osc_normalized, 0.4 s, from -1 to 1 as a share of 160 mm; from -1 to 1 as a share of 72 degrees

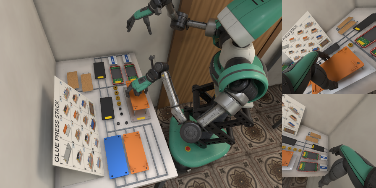R 556 -82 332, 0 0 -100, 100 0 0, 96, tips 15 -12 123, 21 106 124, 4 106 125, -13 107 122, -28 104 102. L 520 158 101, 1 0 -100, -92 -39 -1, 83, tips 16 2 124, 24 -97 125, 6 -97 125, -10 -43 56, -22 -42 51. Base. Camera 458 830 948, 4 -62 -78, -99 -14 6

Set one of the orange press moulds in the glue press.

[0.000, 0.000, 0.000, 0.000, 0.000, 0.000, -1.00, 0.000, 0.000, 0.000, 0.000, 0.000, 0.000, 0.000, 0.000, 0.000, 0.000, 0.000, 0.000, 0.000, 0.000, 0.000, 0.008, -0.017, -0.017, 0.003, 0.004, 0.000, -0.42, -0.004, -0.007, 0.000, 0.002, 0.008, 0.000, 0.000, 0.000, 0.000, 0.000, 0.000, 0.000, 0.000, 0.000, 0.000, 0.000, 0.000, 0.000]
